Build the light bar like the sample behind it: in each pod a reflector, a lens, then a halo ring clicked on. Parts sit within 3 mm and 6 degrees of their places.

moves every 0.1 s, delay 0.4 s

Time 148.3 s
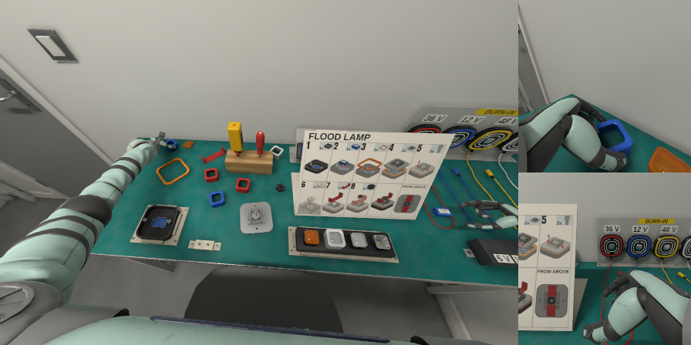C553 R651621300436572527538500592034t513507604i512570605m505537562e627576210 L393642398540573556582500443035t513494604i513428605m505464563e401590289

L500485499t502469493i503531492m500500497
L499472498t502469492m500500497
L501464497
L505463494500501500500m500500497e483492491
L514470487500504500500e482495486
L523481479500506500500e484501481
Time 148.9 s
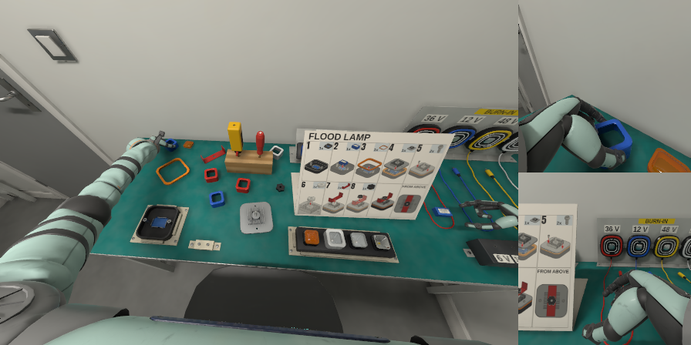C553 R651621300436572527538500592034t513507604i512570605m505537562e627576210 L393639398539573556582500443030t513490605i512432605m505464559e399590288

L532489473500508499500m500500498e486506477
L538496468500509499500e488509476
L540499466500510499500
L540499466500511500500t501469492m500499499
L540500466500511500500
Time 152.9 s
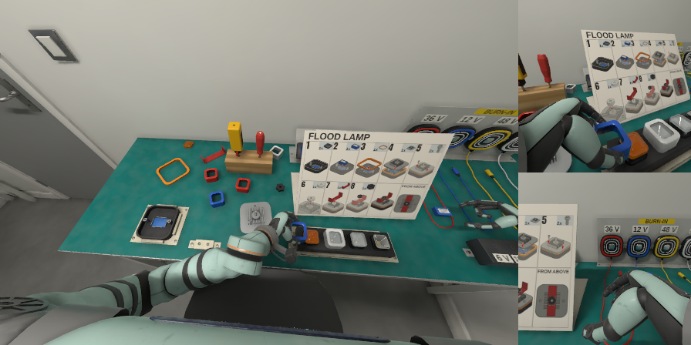C553 R651621301436572527538500592034t513507604i512570605m505537562e627576211 L527622291569572494493499400030t510490604i511432605m505463552e429623254

L499514500e496500500
L499512500e496500500
L499509499e497500500
L499507499e498500500
L499506499e498500500
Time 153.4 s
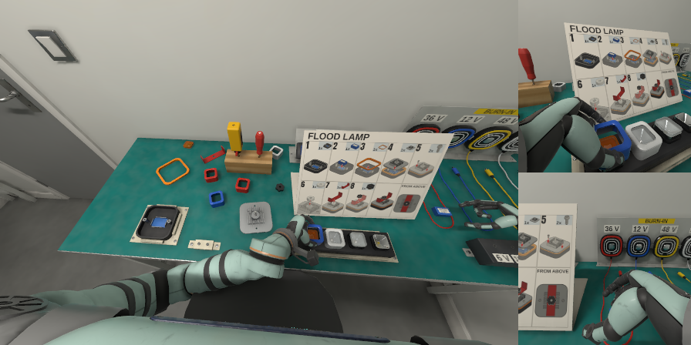C553 R650621301436572527538500592034t513507604i512570605m505537562e627576211 L537626290571570493493498400030t510490604i511432605m505463552e436623255

hold
hold
hold
L500503499
L500506499
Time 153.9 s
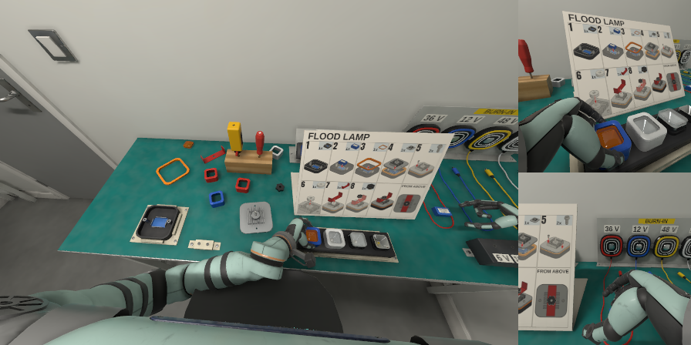C553 R650621301436572527538500592034t513507604i512570605m505537562e627576211 L537632290571570493492498400030t510490604i511432605m505463552e434623255

L500508499
L502510499
L502511499t502468492i504530492
L503512499
hold
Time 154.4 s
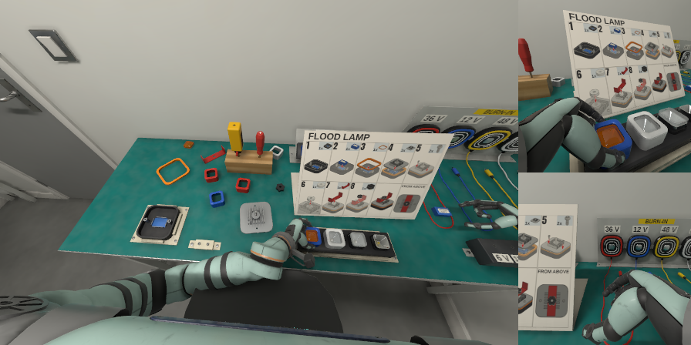C553 R651621301436572527538500592034t513507604i512570605m505537562e627576211 L537633290572570494492499400030t512491605i512433605m505463552e434623255

L503510499
L502506499
L501502499498499500500
L501498499
L500496499
L500496499e501499503
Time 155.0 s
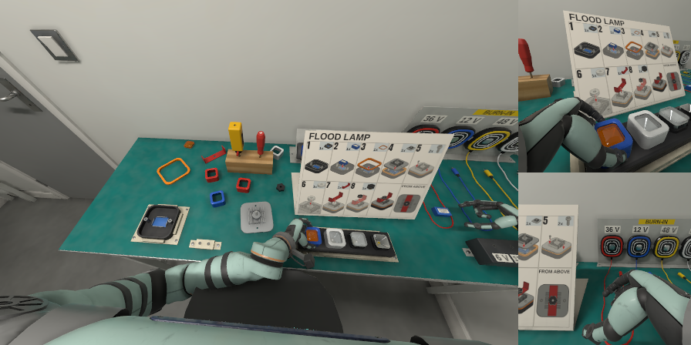C553 R651620301436572527538499592034t513507604i512570605m505537562e628576212 L538633290571570494492500400030t514491605i512433605m505463552e434623256

hold
Lt505469492
hold
Lt504476496i504523496
L499499499t501492500i501508500
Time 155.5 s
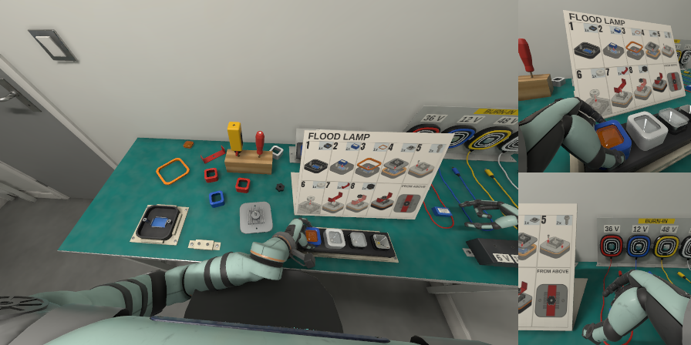C553 R651621301436572527538500592034t513507604i512570605m505537562e627576211 L537632290571570494493498400030t511490604i511433605m505463552e434623255

Lt500501500i500499500
Lt500501500
Lt500502500i500499500
L500498499t500502500i500499500
Lt500506499i500495500m500500502
L499497500t501507500i501490500m500501505
L497496500t501505500i501492500m500501507
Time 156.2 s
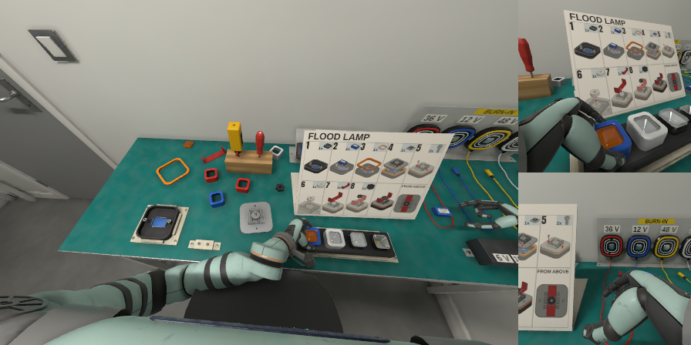C553 R650621301436572527538500592034t513507604i512570605m505537562e627576211 L537632290571570494493498400034t511493605i511430605m505463552e434623255

L490488500i501497500m500501506
L481480501t501496500i501503500m500500506
L473479507500497500500t501495500i501505500
L466484516500493500500t501495500i501505500e482498498
L462492524500490500500t500496500i500505500e478497498
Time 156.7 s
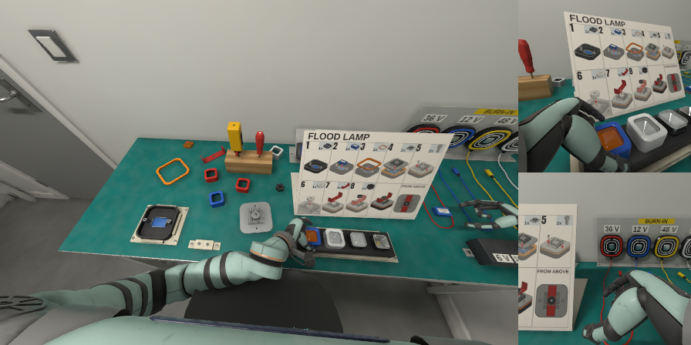C553 R650621301436572527538500592034t513507604i512570605m505537562e627576211 L536631290571570493493498400044t512500604i512421605m505464558e434623255

L460499530501487500500t500493500i500508500m500500499e478497496
L459502532501486500500t500499500i500502500m500499500e479496495
L459502532500486500500t500495500i500506500m500500499e481496495
L458502533500485501500t500501500i500498500m500500501e483496496
L458502533501485501500t500501500e485496497
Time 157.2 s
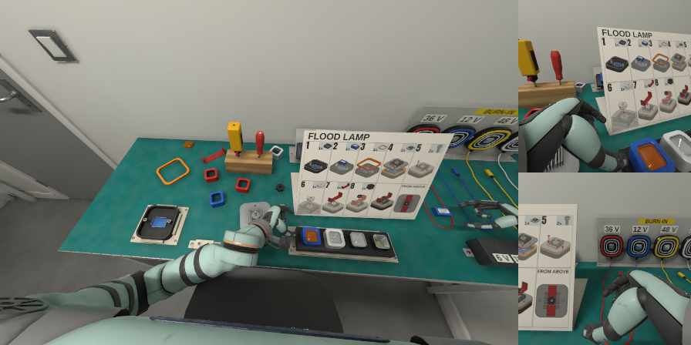C553 R650621301436572527538500592034t513507604i512570605m505537562e627576211 L519623299572570502505498400035t513494604i513428605m505464562e424622254

L459502532501486500500e486495498
L458502533500486500500e488495499
L458502533500485500500e491496500
L459502532501485501500e492496502
L459502532501485501500e494497503
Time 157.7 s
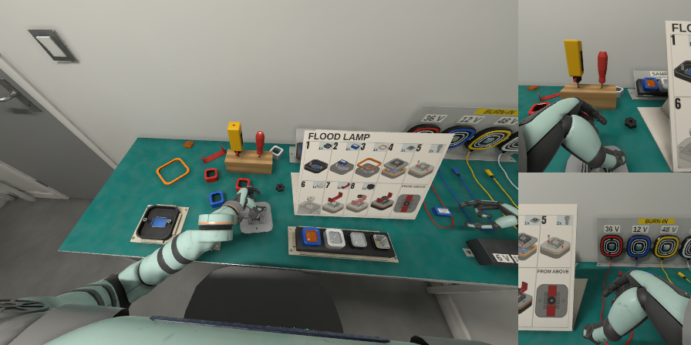C553 R651621301436572527538500592034t513507604i512570605m505537562e627576211 L499625316569570519528498404031t512491604i513431605m505463562e413619252

L458502533501485501500e496497505
L459502533500486500500e497497507
L459502533500486500500e498497508
L459502532501485501500e500497510
L459502533501485501500e501497512
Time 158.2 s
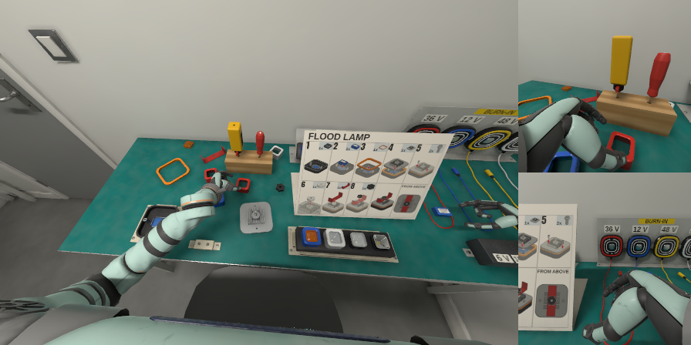C553 R651621301436572527538500592034t513507604i512570605m505537562e627576211 L474627337560570539555499417033t513492604i513429605m505463563e407616253

L459502533500485500500e502496514
L460502533500486500500e503496516
L460501533501486501500e504495518
L459501533501485501500e504494520
L459502533500485500500e505493522
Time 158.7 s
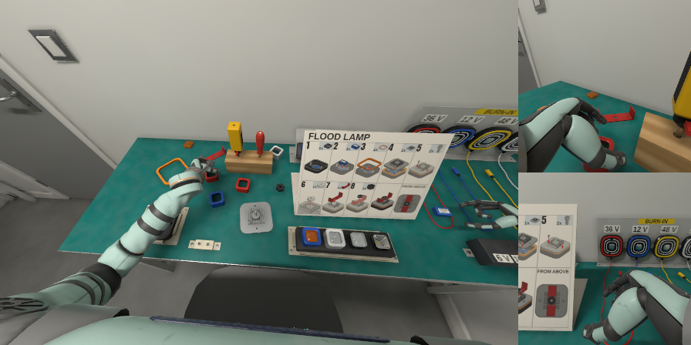C553 R651621301436572527538500592034t513507604i512570605m505537562e627576211 L451628356547570553575499434033t513492604i513429605m505463563e405614258

L460502533500486500500e506492524
L460502533500486501500e507489526
L462502531500486501500e508487527
L469501525501488500500
L478500517501492500500
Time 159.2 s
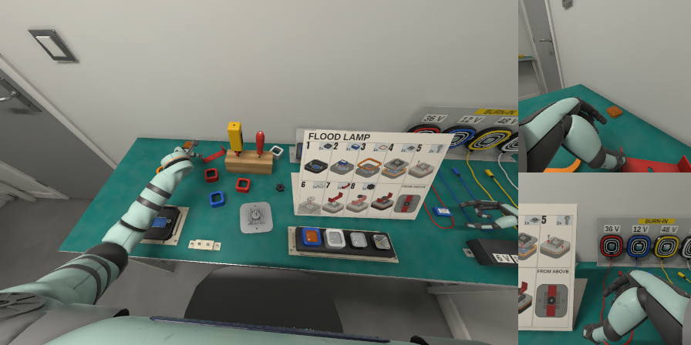C553 R651621301436572527538500592034t513507604i512570605m505537562e627576211 L429630375532570564590499457033t513492604i513429605m505463563e407611268

L489499509500496501500
L496499502
hold
hold
L499506506
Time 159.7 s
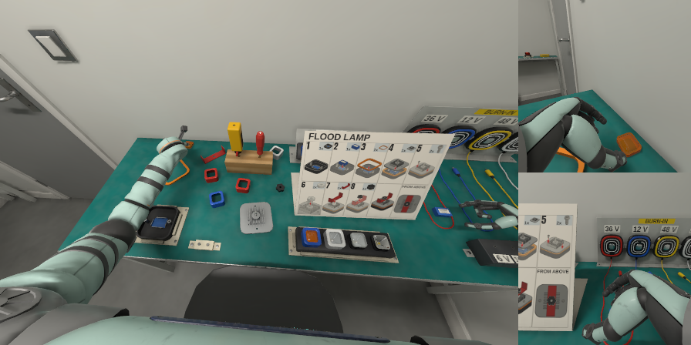C553 R651621300436572527538500592034t513507604i512570605m505537562e627576210 L412631389518570569597499476033t513492604i513429605m505463563e410605280

L499514513
L500518516
L500518516
L500516514
L502514511
L502511508
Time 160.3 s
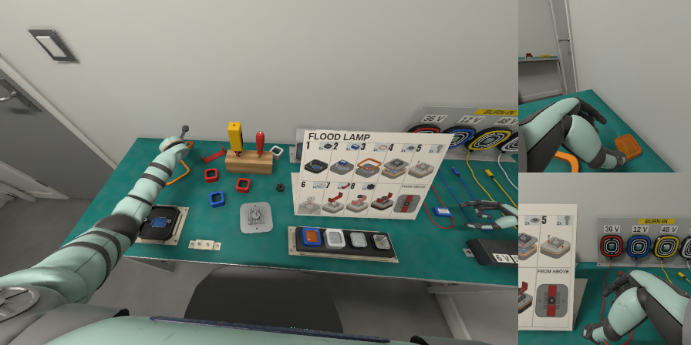C553 R651621301436572527538500592034t513507604i512570605m505537562e627576211 L411634393517570569597500476033t513492604i513429605m505463563e412603284

L501508506t500497500i500503500
L500505503t500491500i500509500
L500502501t500498500i500502500
Lt500494500i500506500m500500499
Lt500489499i501510499m500500497
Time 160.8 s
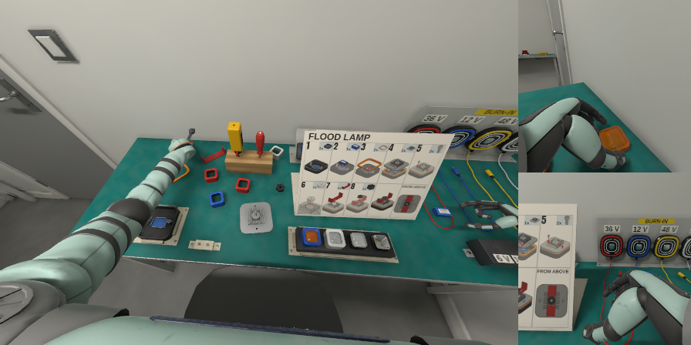C553 R651621300436572527538500592034t513507604i512570605m505537562e627576210 L412644400517570569597500476033t513492604i513429605m505463563e419599292

Lt501485498i502514498
Lt500489498i501510498m500500497
L499496499t500493499i500506499m500500497
L499485499
L499472499t500494499m500500497
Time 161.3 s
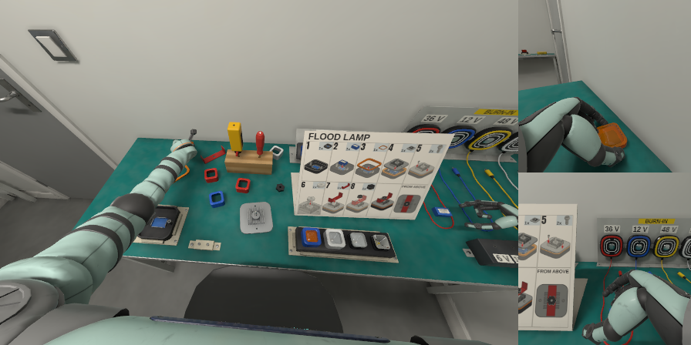C553 R651621300436572527538500592034t513507604i512570605m505537562e627576210 L413645402517570569597500476023t513486605i513436605m505463562e421597294

L499462499e487498497
L498457497t500493499m500500498
L498461490t500491499i501508499m500500498
L498469483t501490499i502510499m500500498
L498480478t501488498i502511498
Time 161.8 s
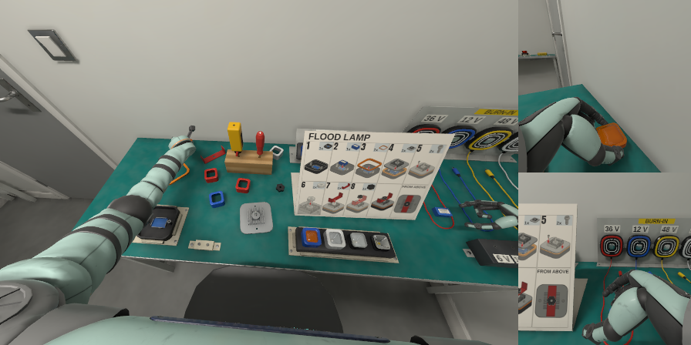C553 R651621300436572527538500592034t513507604i512570605m505537562e627576210 L413639401517570569597500476022t513485605i512437605m505463557e419598292

L497490477t501487498i501513498m500499498
L498496485t501486497i501514497
L499499495
Lt501490498i501509498
Lt501494499i501506499
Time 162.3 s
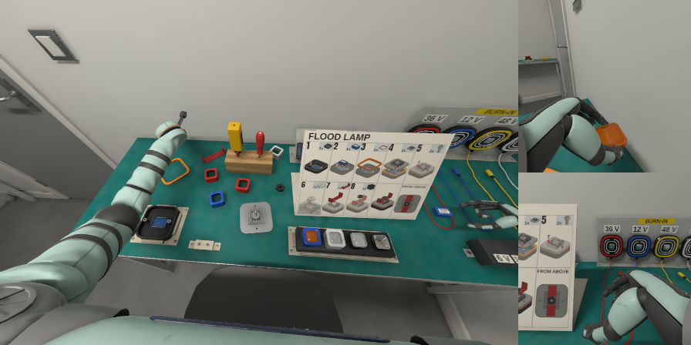C553 R651621300436572527538500592034t513507604i512570605m505537562e627576210 L412621395517570569597500476022t513485605i513437605m505463554e412601287

Lm500500501
hold
B498497500
B493490500
B486479500
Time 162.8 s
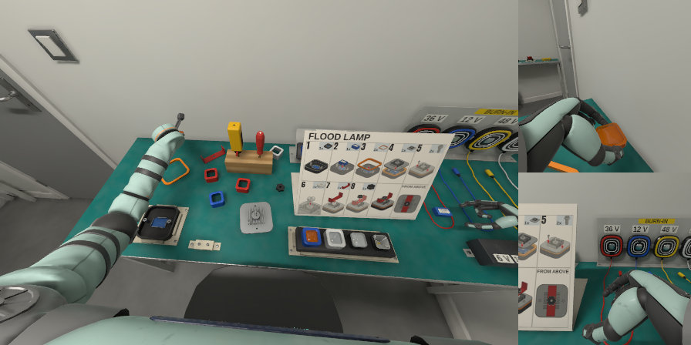C553 R651621300436572527538500592034t513507604i512570605m505537562e627576210 L412621391517570569597500476022t513485604i513437605m505462553e411603284

R503500496500500500500 B480469500
B474460500
R504501497 B469454500
B467450500
B467449500
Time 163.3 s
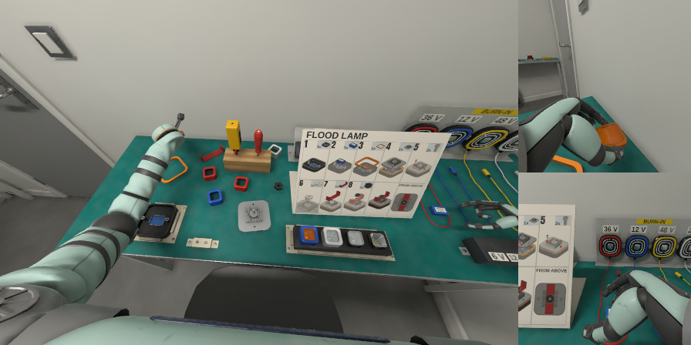C554 R651620300436572527538500592034t513507604i512570605m505537562e631576207 L413622391517570569597499476023t513485604i513437605m505462554e414603281

B468451500
B470455500
B474462500
B480470500
B487480500
